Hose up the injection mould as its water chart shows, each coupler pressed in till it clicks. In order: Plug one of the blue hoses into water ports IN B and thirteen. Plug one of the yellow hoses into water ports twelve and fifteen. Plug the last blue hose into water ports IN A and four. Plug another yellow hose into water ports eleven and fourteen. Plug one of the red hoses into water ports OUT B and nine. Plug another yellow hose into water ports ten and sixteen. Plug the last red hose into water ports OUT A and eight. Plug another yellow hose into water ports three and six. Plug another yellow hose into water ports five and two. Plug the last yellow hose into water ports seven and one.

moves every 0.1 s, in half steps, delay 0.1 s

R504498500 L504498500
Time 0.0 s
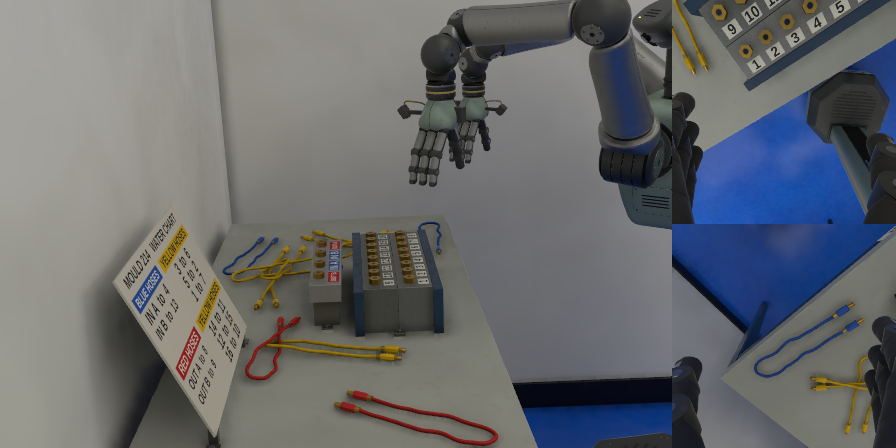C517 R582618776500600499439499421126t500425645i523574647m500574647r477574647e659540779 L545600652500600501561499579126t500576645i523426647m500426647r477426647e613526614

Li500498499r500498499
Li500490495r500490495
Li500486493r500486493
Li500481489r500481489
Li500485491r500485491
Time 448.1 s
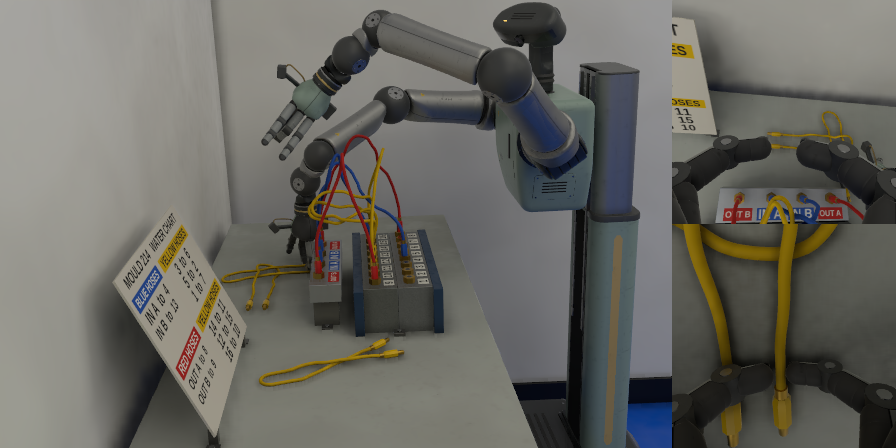C517 R467681742495600503473496596008t500483629i523603629m500508631r477600632e529586781 L460582670429570511505490599017t500518629i523397629m500483631r477398629e572549623

Rm500495500
Rm500494500
Rt500502500m500498499
Rt500505499i500498502m500495497r500501499
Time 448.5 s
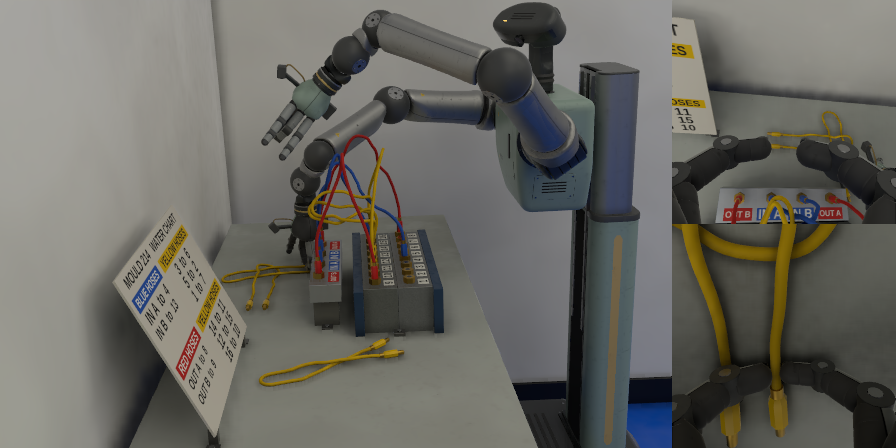C517 R467681742495600503473496596004t500482629i523603629m500504632r477600632e529586781 L460582670429570511505490599017t500518629i523397629m500483631r477398629e572549623

Rt500508497i500494505m500492494r500498502
Rt500508497m500491494r500495504
Ri500494505r500493505
Ri500494505r500493505
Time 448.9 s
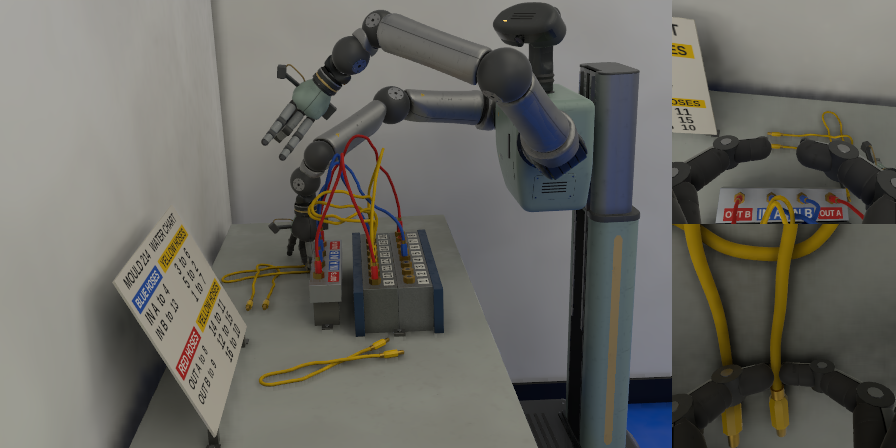C517 R467681742495600503473496596003t500484629i523598633m500504631r477596635e529586781 L460582670429570511505490599017t500518629i523397629m500483631r477398629e572549623

Ri500493505r500493505
Ri500493505r500493504
Ri500493504r500493504
Ri500493504r500493504
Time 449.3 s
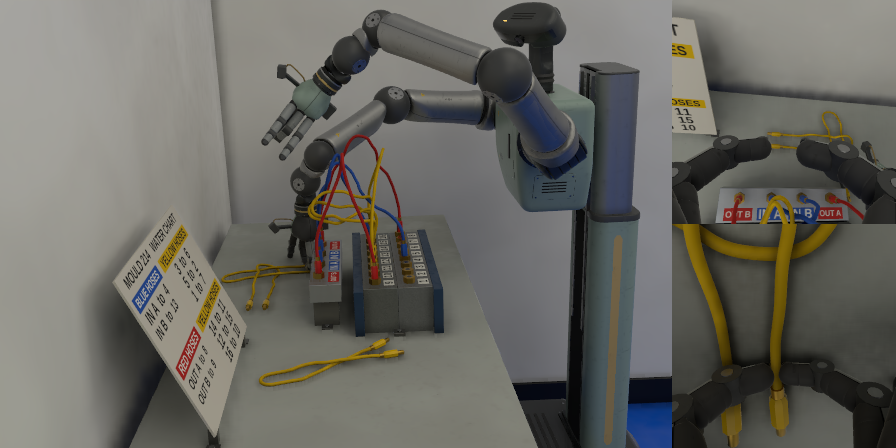C517 R467681742495600504473495596003t500484629i523591639m500504631r477592638e529586781 L460582670429570511505490599017t500518629i523397629m500483631r477398629e572549623

R504504504t500509497i500495503m500489493r500493504
R504490504t500514493i500495503m500481486
R504474502t500519488i500495503m500474477r500493504
R502462502t500519488i500496502m500473477r500493504
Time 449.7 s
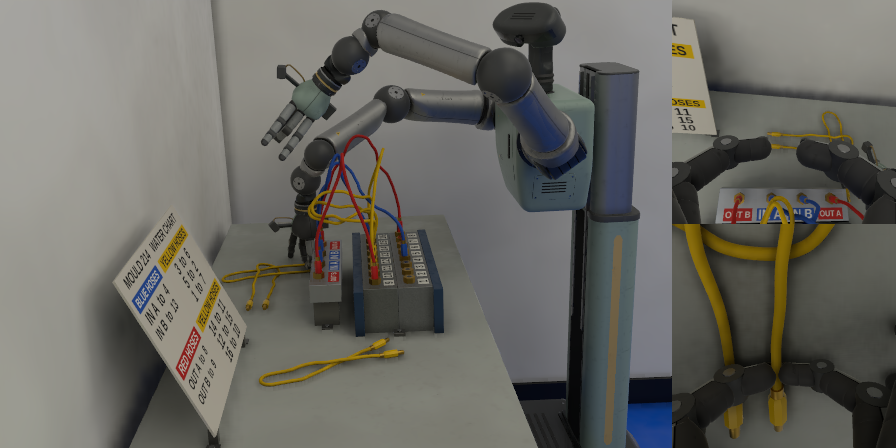C517 R467680742495600504472495596000t500485629i523586642m500503630r477586641e529585781 L460582670429570511505490599017t500518629i523397629m500483631r477398629e572549623

R504456502t500516490i500496502m500478482r500493503
R504458502t500512493i500494503m500482488r500493503
R504466502t500509495m500486491r500494503
R502480504r500497501
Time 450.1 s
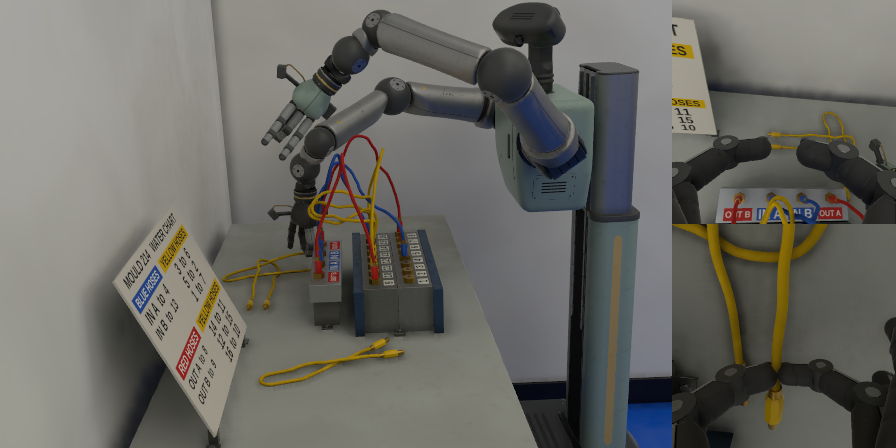C517 R467672742495600504473495596000t500486629i523580644m500503631r477578645e530580782 L460582670429570511505490599017t500518629i523397629m500483631r477398629e572549623

R502492504t500510494r500499500
Rr500501500
hold
Rr500501500
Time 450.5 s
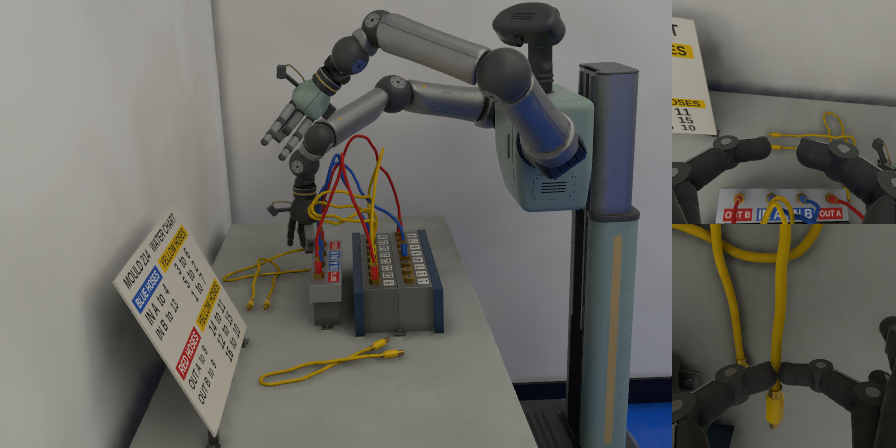C517 R467670742495600504473495596000t500486629i523578645m500503631r477577645e530578782 L460582670429570511505490599017t500518629i523397629m500483631r477398629e572549623

hold
R504498502
R506482508496502498500
R509462518492504498500
R513442530492504504500
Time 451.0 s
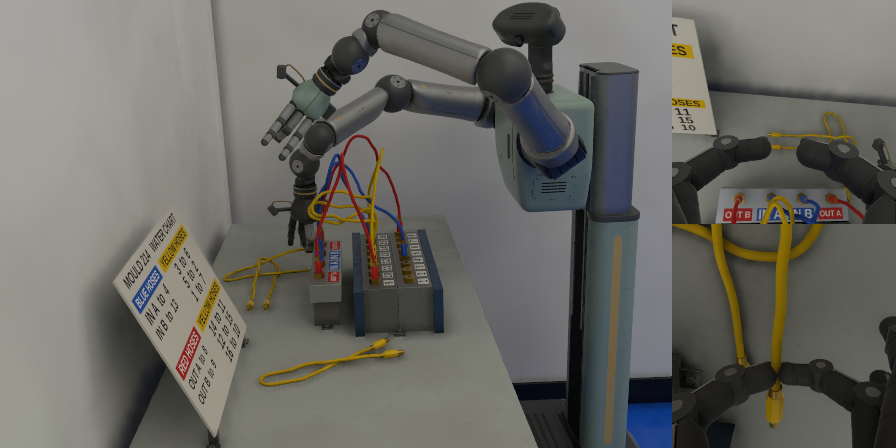C517 R468669742496600503473496596000t500486629i523578645m500503631r477577646e530578783 L460582670429570511505490599017t500518629i523397629m500483631r477398629e572549623

R519428533496502512500
R519418533499502518500
R519416531501500520500
R519418531501500518500t500512493m500483488
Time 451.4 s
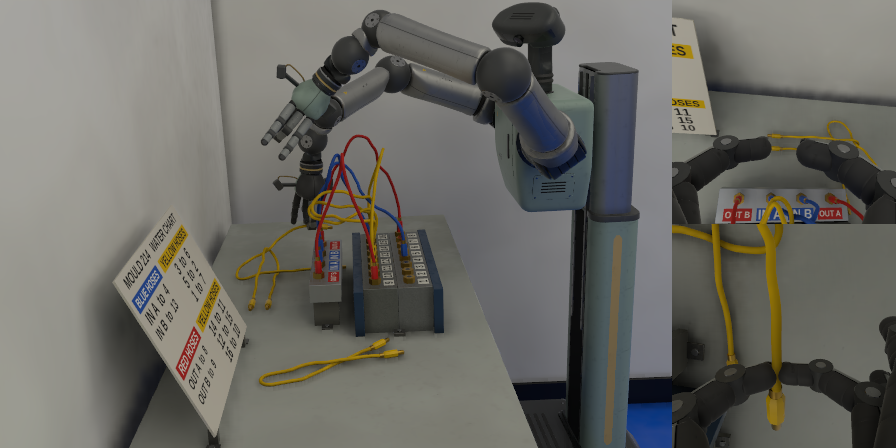C517 R470654749488599500475497597000t500486629i523578645m500503631r477577646e532566798 L460582670429570511505490599017t500518629i523397629m500483631r477398629e572549623

R517416531501500514500t500514492m500481486
R515416535501500514500t500515490m500478483
R515414533500500512500t500517489m500476480e537446535
R515412531500500512500t500518487m500474477e543442526
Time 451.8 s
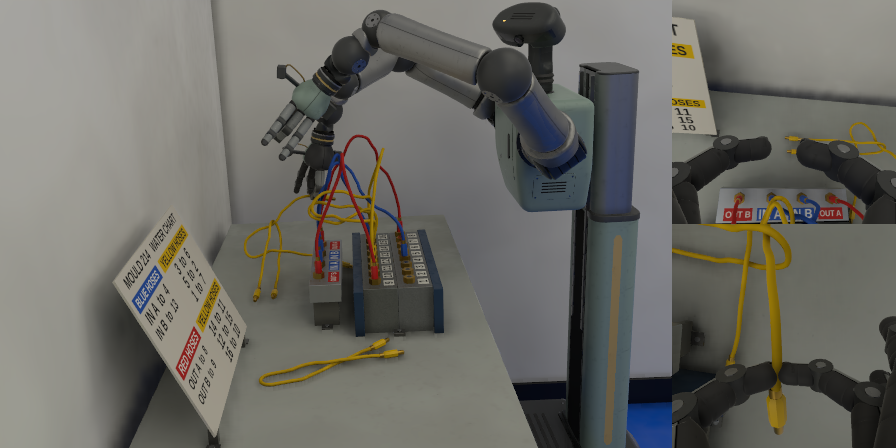C517 R474636755476597500476494597000t500486629i523578645m500503631r477577646e539554810 L460582670429570511505490599017t500518629i523397629m500483631r477398629e572549623

R515410527500500510500t500519486m500473476e541450522
R515410525500500510500e539458516
R511410522500500508500e546450504
R509408520500500508500t500519487e548450494
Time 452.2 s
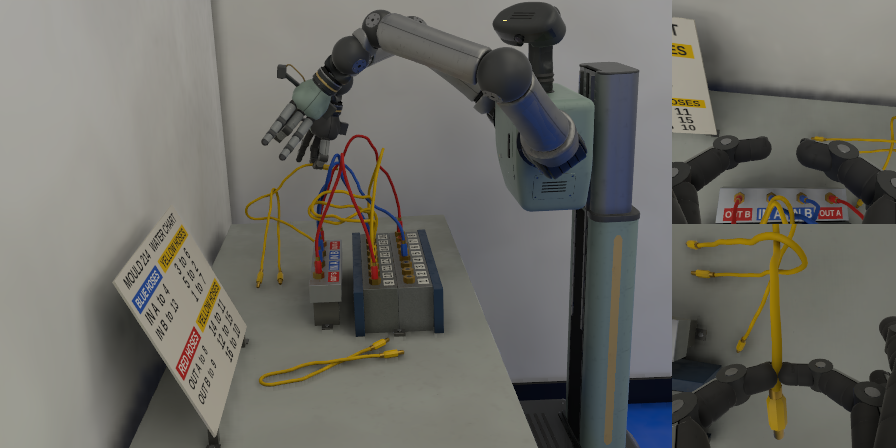C517 R476617761468595500476492597000t500486629i523578645m500503631r477577646e548543816 L460582670429570511505490599017t500518629i523397629m500483631r477398629e572549623

R509404516500500508500e542458492
R509404514500500508500
R506406512500500506500e537464483
R504406510500500506500e543460472
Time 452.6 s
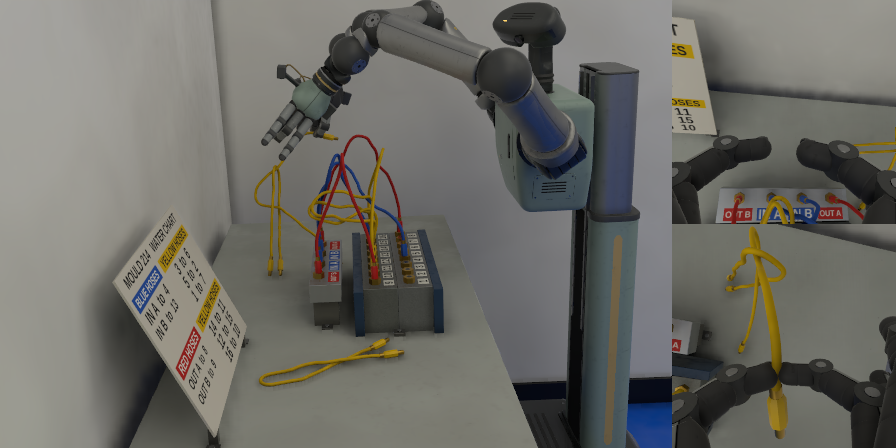C517 R477597764462593500477490597000t500487629i523578645m500503631r477577646e558533816 L460582670429570511505490599017t500518629i523397629m500483631r477398629e572549623

R504406510500502506500e541464468
R506404510500502508500e535472469
R506406510500500508500
R506406510500500506500
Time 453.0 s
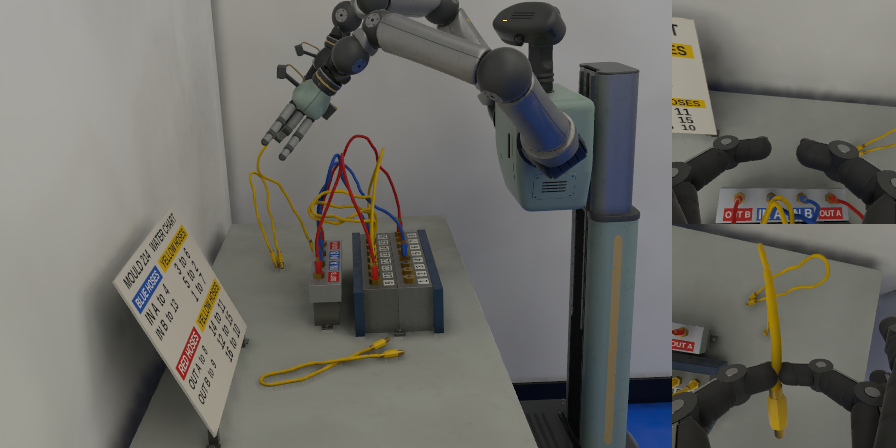C517 R478577766458591500478489597000t500487629i523578645m500503631r477577646e568525811 L460582670429570511505490599017t500518629i523397629m500483631r477398629e572549623

R504410510500500506500
R504426508500500506500
R504442506e522488459
R504466506e519492471
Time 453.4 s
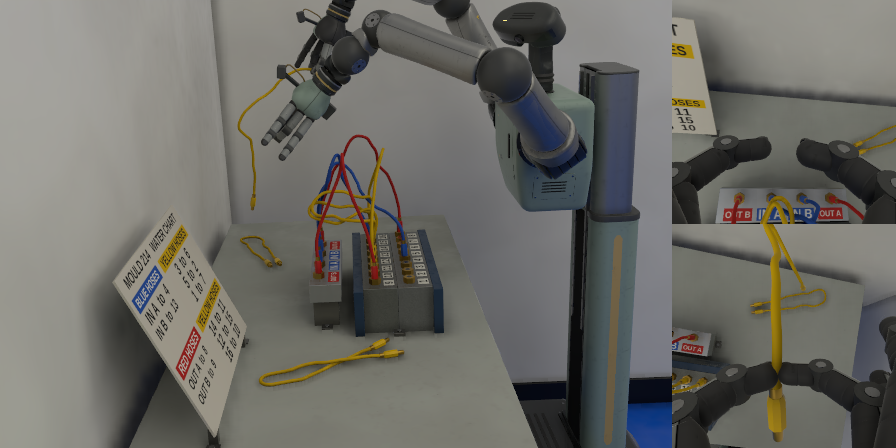C517 R479558767454589500478489597000t500487629i523578645m500503631r477577646e573521803 L460582670429570511505490599017t500518629i523397629m500483631r477398629e572549623

R504486504502500502500e506498488
Re498502498
hold
hold
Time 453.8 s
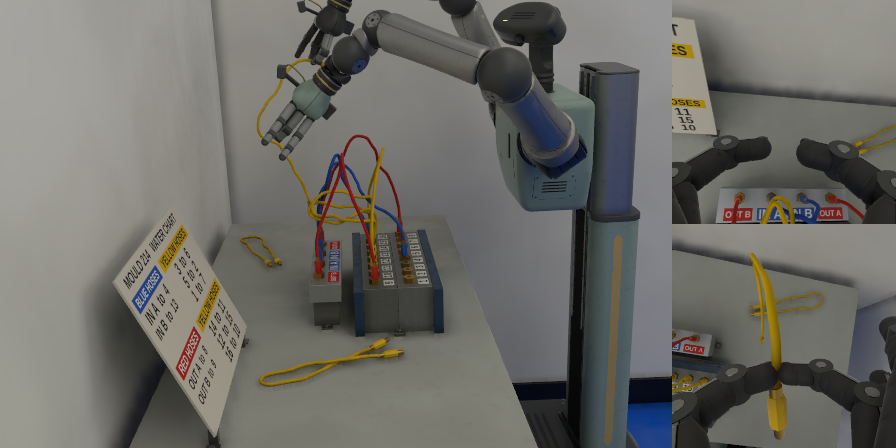C517 R479554768453588501478487597000t500487629i523578645m500503631r477577646e576519799 L460582670429570511505490599017t500518629i523397629m500483631r477398629e572549623

hold
hold
hold
hold
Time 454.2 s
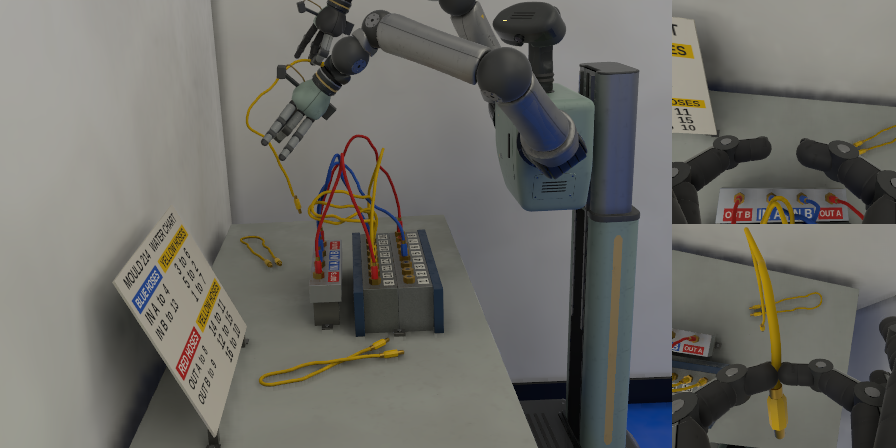C517 R479554768453588501478487597000t500487629i523578645m500503631r477577646e576519799 L460582670429570511505490599017t500518629i523397629m500483631r477398629e572549623

hold
hold
hold
hold
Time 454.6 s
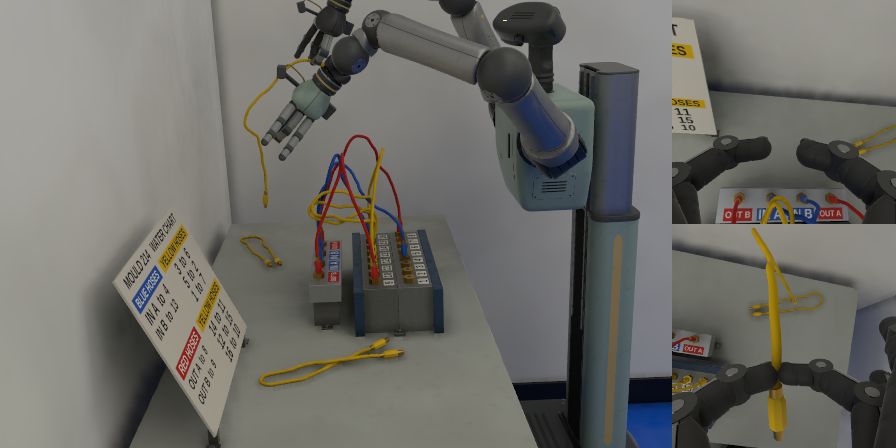C517 R479554768453588501478487597000t500487629i523578645m500503631r477577646e576519799 L460582670429570511505490599017t500518629i523397629m500483631r477398629e572549623

hold
hold
hold
hold
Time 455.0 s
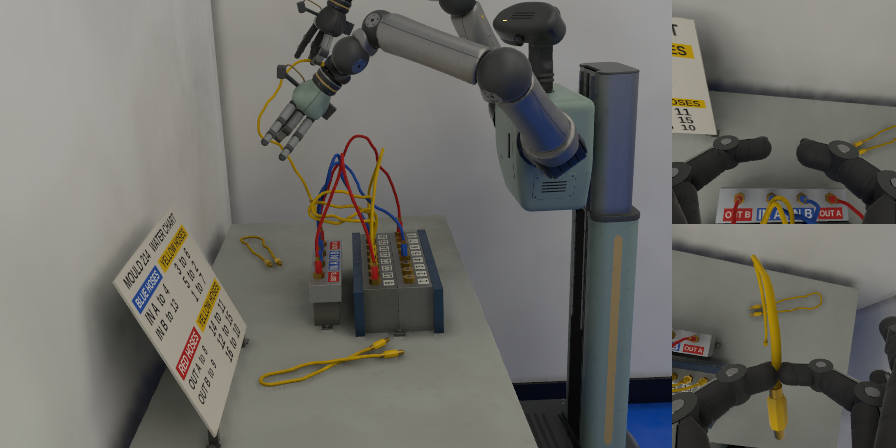C517 R479554768453588501478488597000t500487629i523578645m500503631r477577646e576519799 L460582670429570511505490599017t500518629i523397629m500483631r477398629e572549623

hold
hold
hold
hold
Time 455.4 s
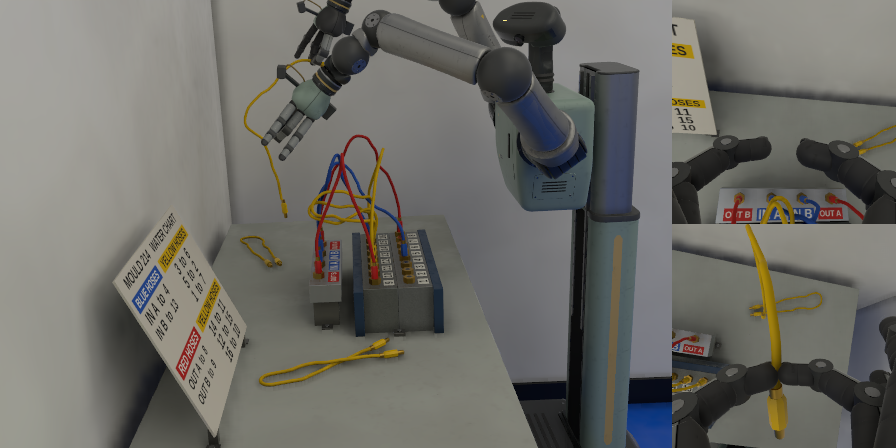C517 R479554768453588501478487597000t500487629i523578645m500503631r477577646e576519799 L460582670429570511505490599017t500518629i523397629m500483631r477398629e572549623

hold
hold
hold
hold
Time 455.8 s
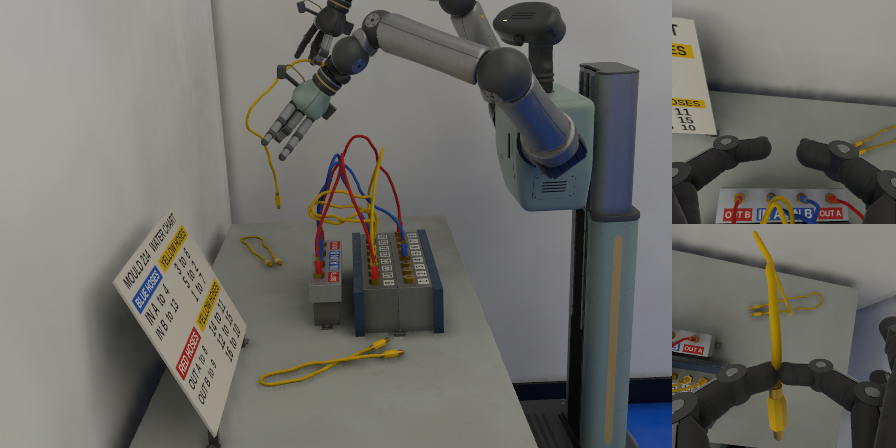C517 R479554768453588501478487597000t500487629i523578645m500503631r477577646e576519799 L460582670429570511505490599017t500518629i523397629m500483631r477398629e572549623

hold
hold
hold
hold
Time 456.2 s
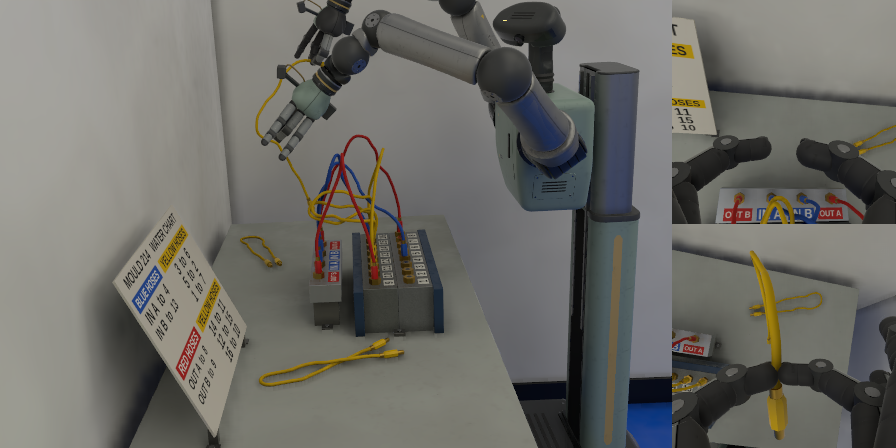C517 R479554768453588501478487597000t500487629i523578645m500503631r477577646e576519799 L460582670429570511505490599017t500518629i523397629m500483631r477398629e572549623

hold
hold
hold
hold
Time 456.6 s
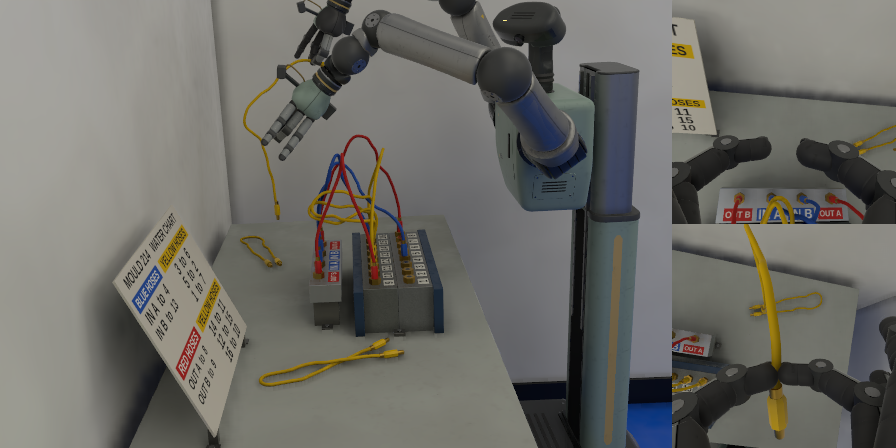C517 R479554768453588501478487597000t500487629i523578645m500503631r477577646e576519799 L460582670429570511505490599017t500518629i523397629m500483631r477398629e572549623

hold
hold
hold
hold
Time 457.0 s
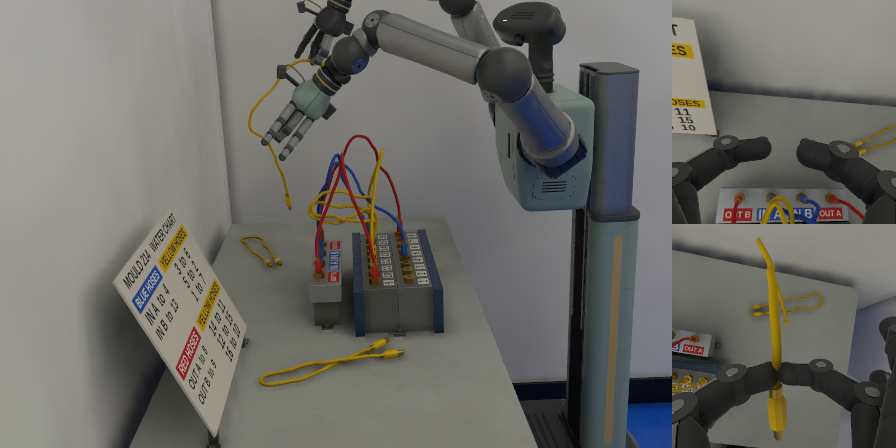C517 R479554768453588501478487597000t500487629i523578645m500503631r477577646e576519799 L460582670429570511505490599017t500518629i523397629m500483631r477398629e572549623

hold
hold
hold
hold
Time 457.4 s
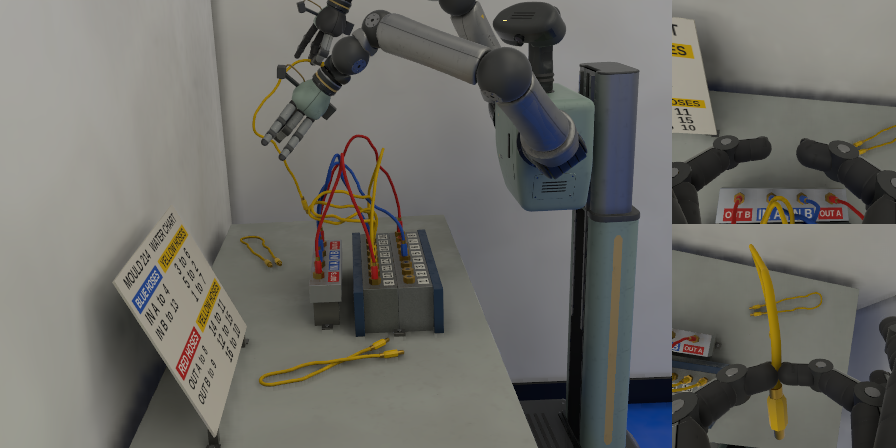C517 R479554768453588501478488597000t500487629i523578645m500503631r477577646e576519799 L460582670429570511505490599017t500518629i523397629m500483631r477398629e572549623

hold
hold
hold
hold
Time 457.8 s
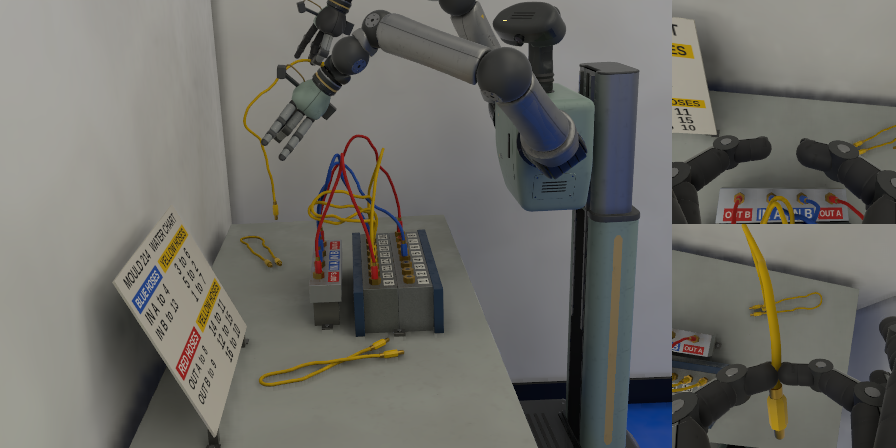C517 R479554768453588501478487597000t500487629i523578645m500503631r477577646e576519799 L460582670429570511505490599017t500518629i523397629m500483631r477398629e572549623

hold
hold
hold
hold
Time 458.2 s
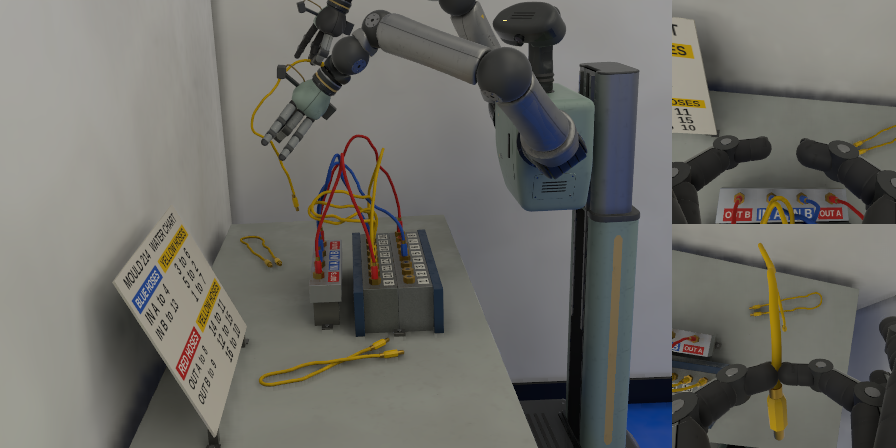C517 R479554768453588501478487597000t500487629i523578645m500503631r477577646e576519799 L460582670429570511505490599017t500518629i523397629m500483631r477398629e572549623

hold
hold
hold
hold
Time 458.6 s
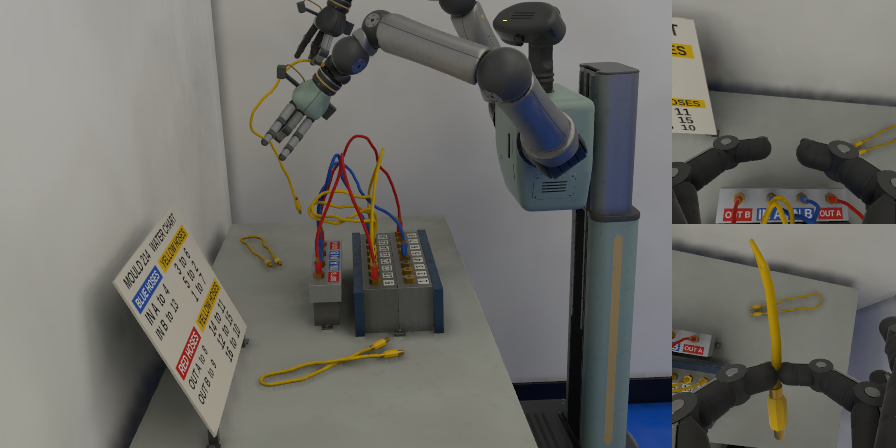C517 R479554768453588501478487597000t500487629i523578645m500503631r477577646e576519799 L460582670429570511505490599017t500518629i523397629m500483631r477398629e572549623

hold
hold
hold
hold
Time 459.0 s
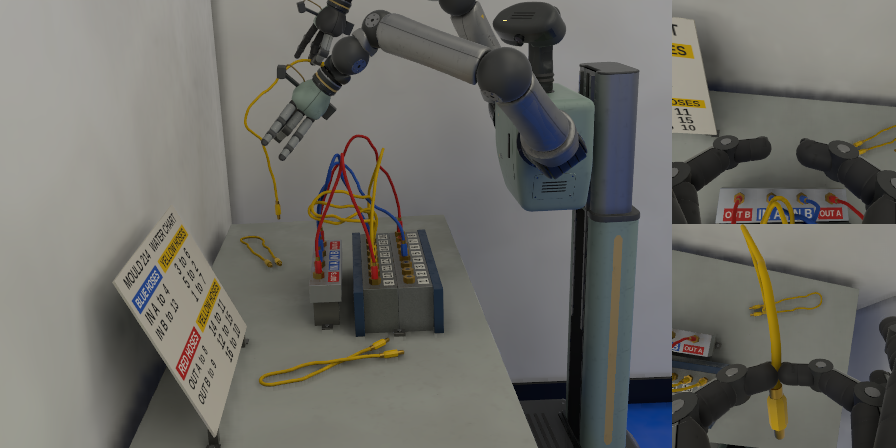C517 R479554768453588501478487597000t500487629i523578645m500503631r477577646e576519799 L460582670429570511505490599017t500518629i523397629m500483631r477398629e572549623

hold
hold
hold
hold
